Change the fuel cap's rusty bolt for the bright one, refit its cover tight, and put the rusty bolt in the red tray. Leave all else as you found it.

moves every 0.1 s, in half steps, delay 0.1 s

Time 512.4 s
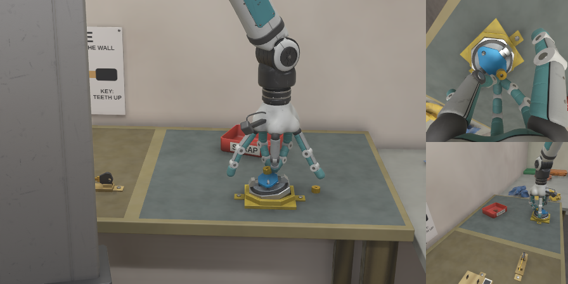C521 R536646600502600501518499598000t500497641i591471644m508509645r497507641l405469643e481503566

R484510492499558504500t500504497r502494498
hold
hold
hold
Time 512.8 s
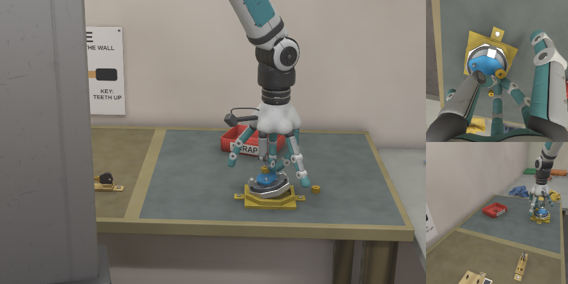C521 R536646599501600501560499580000t500498641i589471645m508508645r497508642l405469643e481503566

R498498499500500500500t500503498r502494498
Rt500502498m494493495r502495498
Rt500503497m494494495
Rr503496497
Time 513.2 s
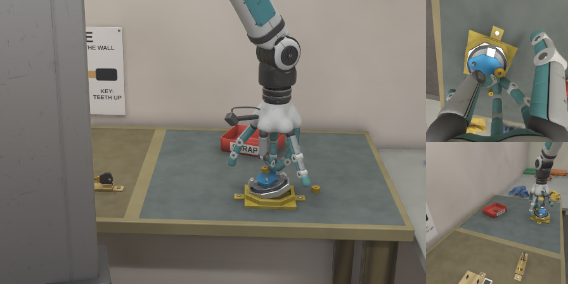C521 R536646600501600501560499580000t500496642i589471645m508507644r496507642l405469643e481503566

hold
Rt500498500i495502503m497499498r500501500l499500499
Rt500489505i519494488m502505503r495508505l486495490
Rt500493505i524492484m500502503r497505505l482494486
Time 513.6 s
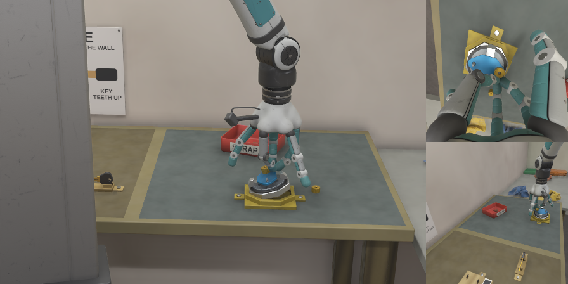C521 R536646600501600501560499580000t500495641i588471645m508506644r496507642l405469643e481503566

Rt500493505
Rm498498501r500499502
R492502497t500496504m497497500r502497500
Rm496497500r503496500
